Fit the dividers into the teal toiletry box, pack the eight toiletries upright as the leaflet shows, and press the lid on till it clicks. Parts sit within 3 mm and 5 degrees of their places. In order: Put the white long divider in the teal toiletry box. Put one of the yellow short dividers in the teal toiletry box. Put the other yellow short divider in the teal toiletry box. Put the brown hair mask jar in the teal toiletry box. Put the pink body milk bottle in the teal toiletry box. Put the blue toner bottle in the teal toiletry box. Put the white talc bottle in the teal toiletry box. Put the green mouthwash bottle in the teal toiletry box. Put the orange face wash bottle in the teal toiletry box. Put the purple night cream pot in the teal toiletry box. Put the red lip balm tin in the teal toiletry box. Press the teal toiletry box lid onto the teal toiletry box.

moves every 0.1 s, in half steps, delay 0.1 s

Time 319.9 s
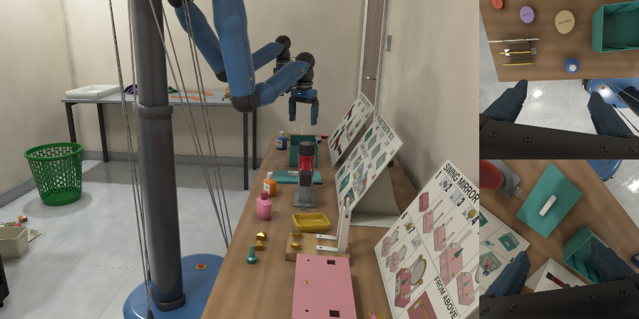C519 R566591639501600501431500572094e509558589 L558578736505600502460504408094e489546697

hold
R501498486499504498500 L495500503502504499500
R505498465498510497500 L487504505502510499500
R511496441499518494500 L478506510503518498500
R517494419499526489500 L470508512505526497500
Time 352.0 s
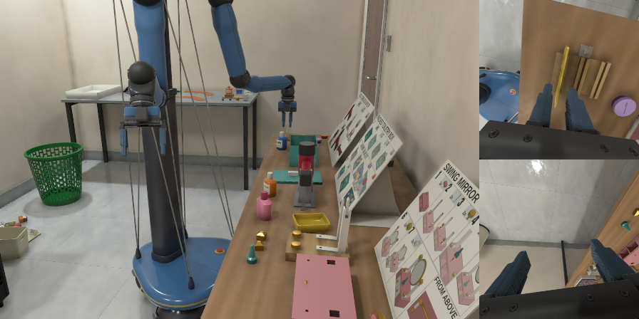C519 R437585516504590457599502514094e427560616 L566630771500600500599500483024e505556723

L500528500
L500514500
hold
hold
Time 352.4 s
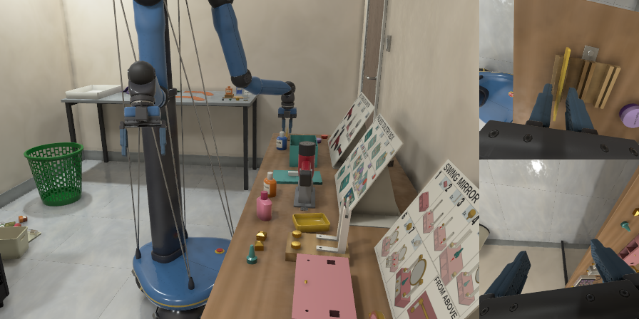C519 R437585516504590457599502514094e427560616 L566636771500600500598500482024e506556723

L498500501499500498476
hold
hold
hold
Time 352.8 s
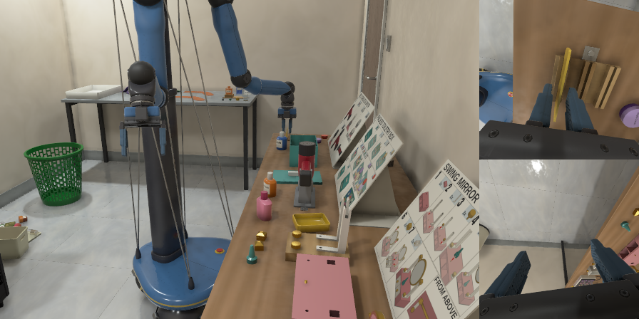C519 R437585516504590457599502514094e427560616 L566636771500600499598499482023e506556723

hold
hold
hold
hold
L500478500
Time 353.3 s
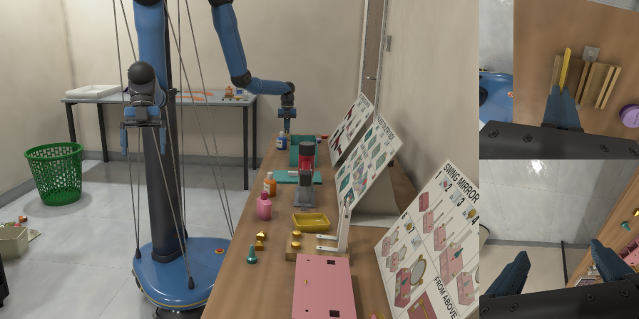C519 R437585516504590457599502514094e427560616 L566636771500600499598499482002e506556723

L501456497
L501442490502496499500
L503436480501490497500
L503446457501480493500
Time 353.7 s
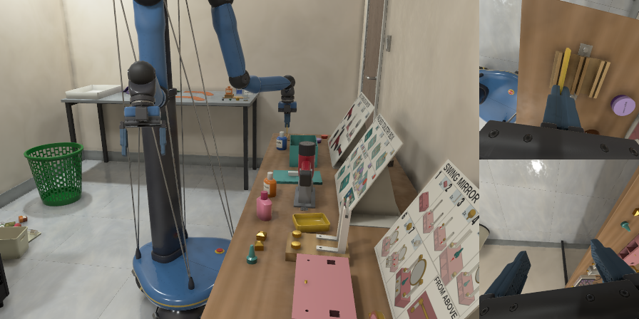C519 R437585516504590457599502514094e427560616 L567626770501600500599499484002e504557721

L506460437501472490500
L505472428500468488500
L507478427499466487500
L508482424498466488500
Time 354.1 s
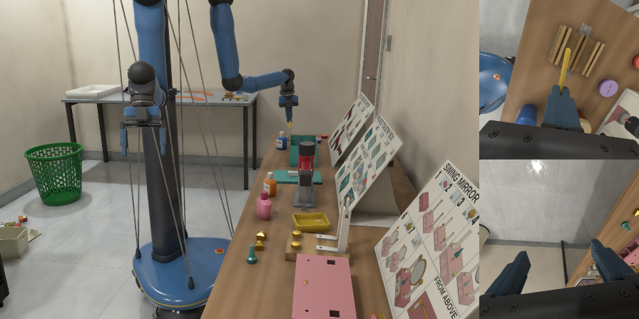C519 R437585516504590457599502514094e427560616 L568617756509600502599491506002e496559714

L508484424496466489500
L506484425496466489500
L506484425494466490500
L508484424493466492500
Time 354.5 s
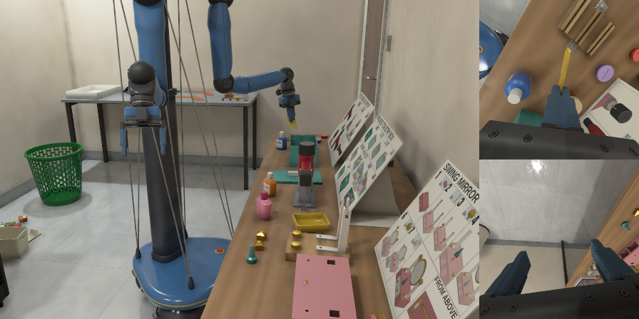C519 R437585516504590457599502514094e427560616 L570613737518598504592482535002e485560707

L508484424492466493500
L507484423491466496500
L507484423492466498500
L507484423490464499500
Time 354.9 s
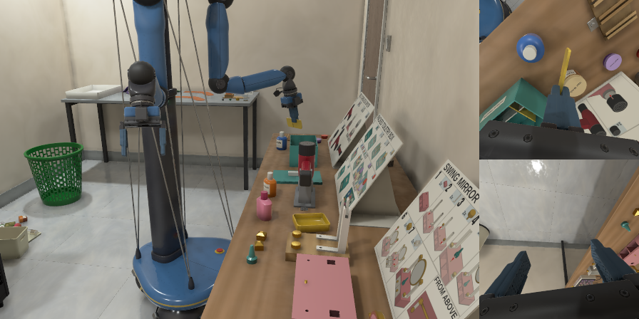C519 R437585516504590457599502514094e427560616 L571610722520598504581481556002e481560706

L507484423489464501500
L508484424490466503500
L508484424491466505500
L508486424491466508500
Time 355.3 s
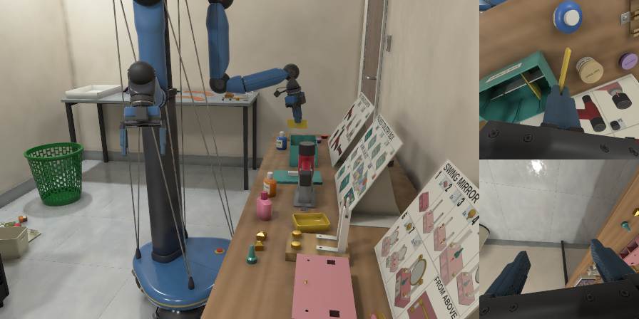C519 R437585516504590457599502514094e427560616 L573606705518598503563486576002e482560707

L506488425492466509500
L506488425492466509500
L506488425492466511500
L507490427495466512500
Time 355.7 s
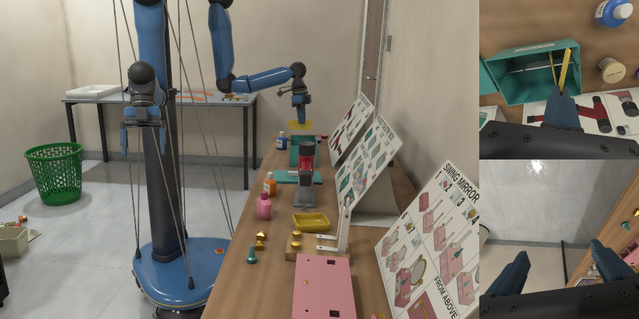C519 R437585516504590457599502514094e427560616 L574604689511599501542494591002e490560706

L507496427497466511500
L506506430497470511500
L505516440496474509500
L503530464497482506500
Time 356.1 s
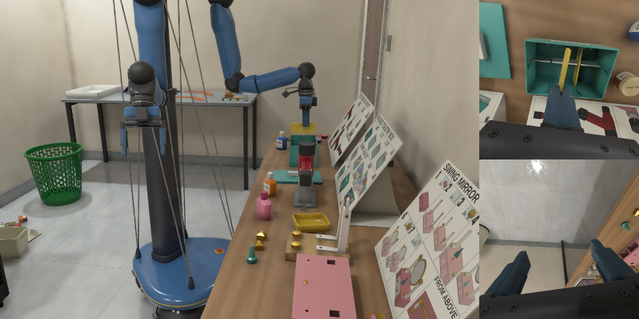C519 R437585516504590457599502514094e427560616 L576604673503600501519498598002e500559702

L501536486
L501524497
hold
L498500501500498500500
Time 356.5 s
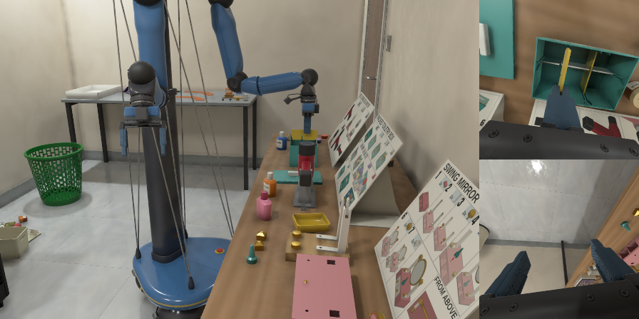C519 R437585516504590457599502514094e427560616 L576610670501600500513500599002e502558700

hold
hold
L500516500
L498536501
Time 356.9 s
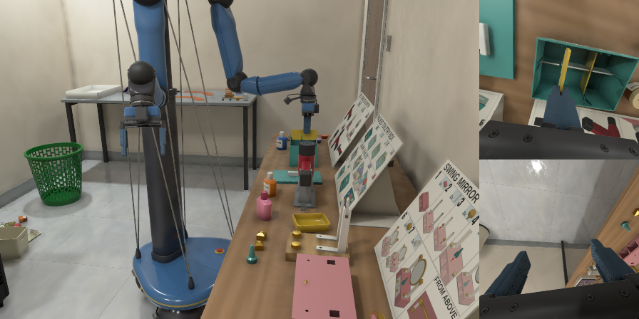C519 R437585516504590457599502514094e427560616 L576610670501600500512500599002e502558700

L498544501
L498544501
L500544500
L500546500
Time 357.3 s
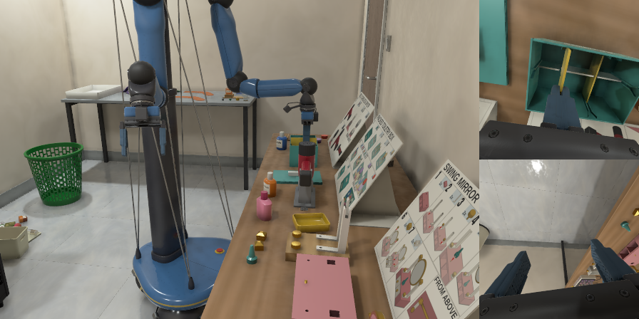C519 R437585516504590457599502514094e427560616 L575621670500600500512500599002e502558700

L500546500
L500544500
L500542500
L500538500
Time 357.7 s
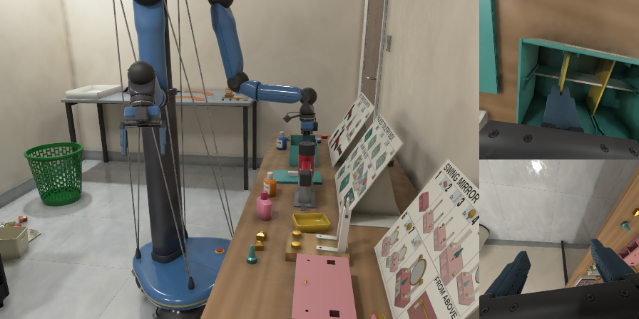C519 R437585516504590457599502514094e427560616 L575630670500600500512500599002e502558700

L500530500
L500520500
L500510500
hold
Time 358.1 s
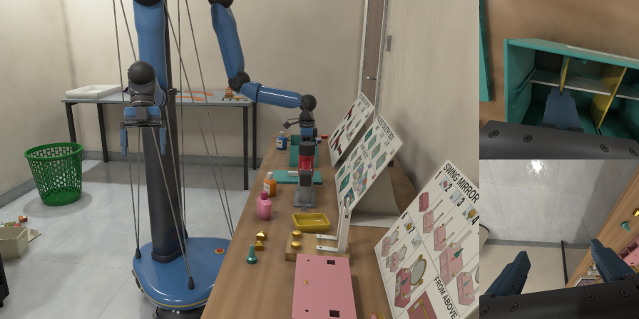C519 R437585516504590457599502514094e427560616 L576636670501600500512500599002e504558699

hold
hold
L500502500500500500512
hold
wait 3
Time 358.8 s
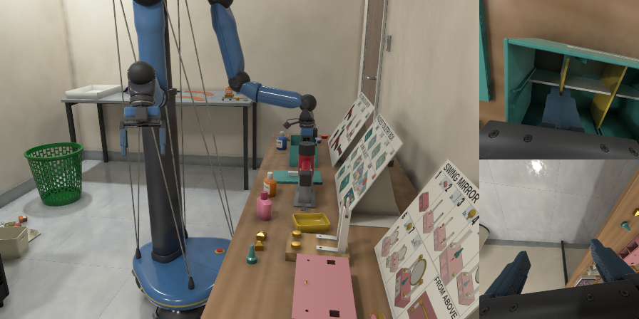C519 R437585516504590457599502514094e427560616 L576637670501600500512500599014e504558699

hold
hold
L498500501
hold
hold
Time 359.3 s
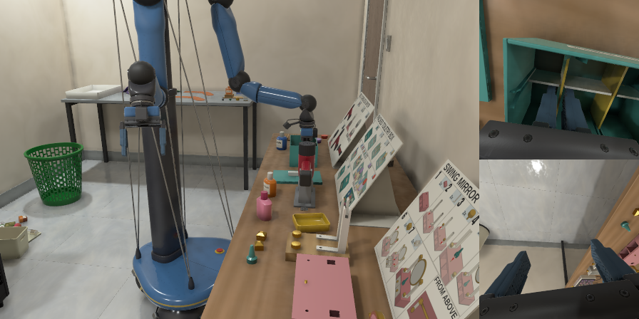C519 R437585516504590457599502514094e427560616 L576637670501600500512500599014e504558699

hold
L500480500
L500458500
L500444500
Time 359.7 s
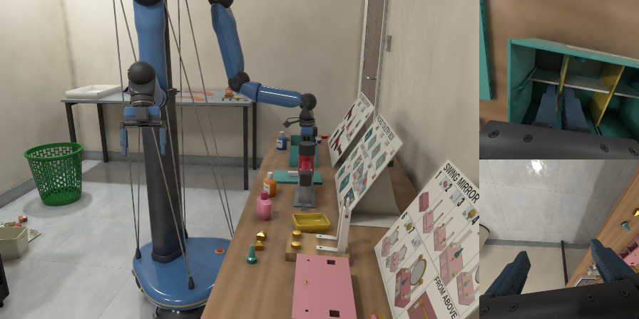C519 R437585516504590457599502514094e427560616 L576632670501600500512500599014e503558700

L500440500
L500438500
L499438503500500500540
L502438512500502500540
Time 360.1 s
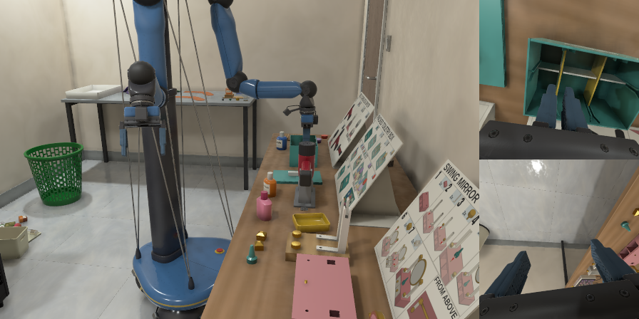C519 R437585516504590457599502514094e427560616 L576620670501600500512500599014e501558700

L507442528500506500540
L516460557500514500540
L523480586501522497540
L525494598501524497540
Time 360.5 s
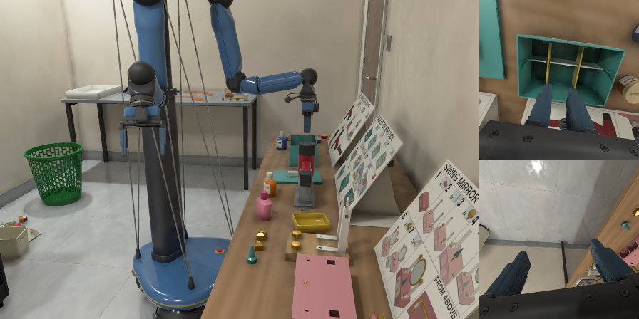C519 R437585516504590457599502514094e427560616 L578610679502600500520500598032e501558702

L525500601502524499540
L525506601502524499532
L526508600500524500500
L526510600501524502500
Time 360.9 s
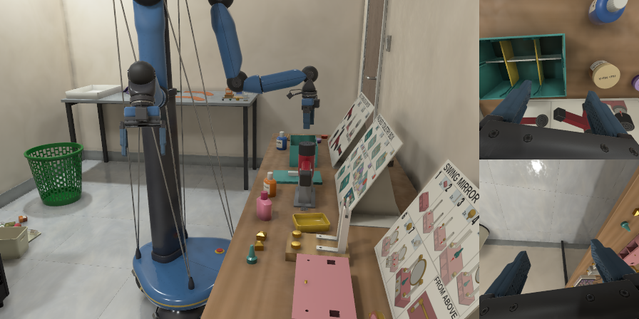C519 R437585516504590457599502514094e427560616 L583610701502600499538500593086e502558706

L524516596504524503500
L521526587504520503500
L520534572501516502500
L512538546500510500500
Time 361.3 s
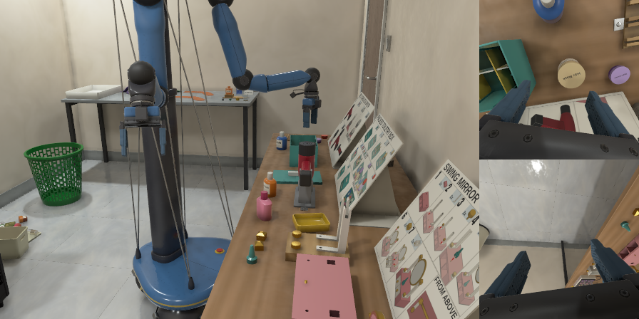C519 R437585516504590457599502514094e427560616 L588615721500600499552500585086e508557710

L504538519502506499500
L502524503
hold
hold
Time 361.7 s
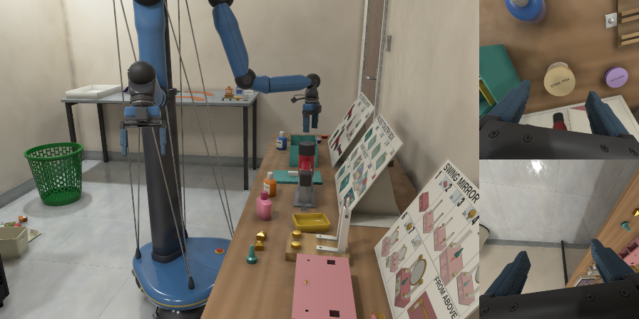C519 R437585516504590457599502514094e427560616 L590621725500600500556500583086e511556712

hold
L499518503500498500500
L501536502
L500544500
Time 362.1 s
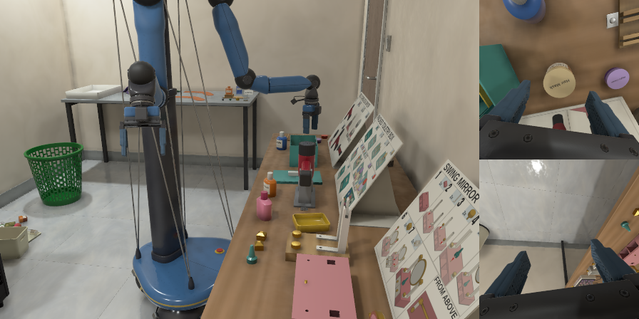C519 R437585516504590457599502514094e427560616 L590625726500600500555500583086e511556712

L500542500501500502500
L500534500
L500522500
L500510500
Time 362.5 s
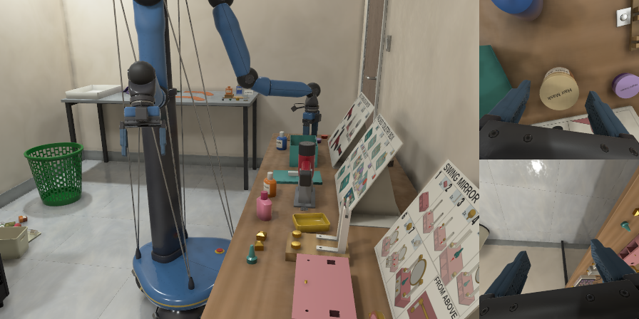C519 R437585516504590457599502514094e427560616 L590632725499600500555500583086e513555712

hold
hold
L498500501500500500460
L498500501500500500460
L500500500500500500460
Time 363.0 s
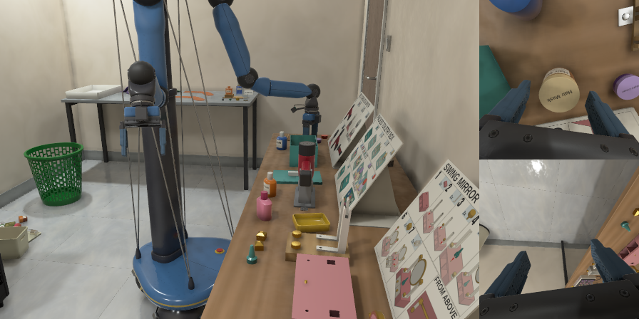C519 R437585516504590457599502514094e427560616 L589633726499600500555500583086e513555712

hold
hold
L500498500500500500460
L500498500500500500460
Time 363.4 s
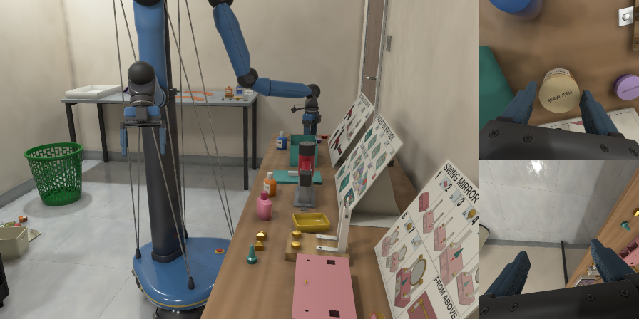C519 R437585516504590457599502514094e427560616 L589633726499600500555500583059e513555712

L500500500499500498490
L500500500499500498490
L500500500500500500490
hold
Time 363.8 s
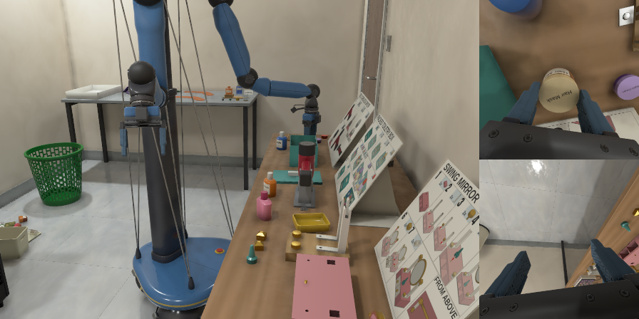C519 R437585516504590457599502514094e427560616 L590633725500600500555500583058e513555712

hold
hold
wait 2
L500480500
L499458498500498500500
